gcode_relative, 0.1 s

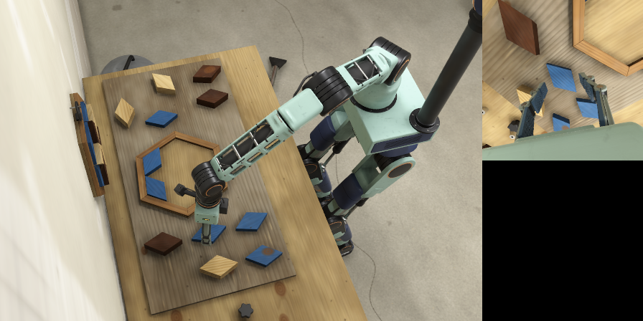R 605 246 69, 0 0 -100, -38 -92 0, 79. Base. Camera 753 865 1509, -18 -48 -86, -96 27 5

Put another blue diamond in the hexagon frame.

G91 G1 X0.0 Y0.2 Z-6.8 A0.0 B0.0 C0.0 S66.7
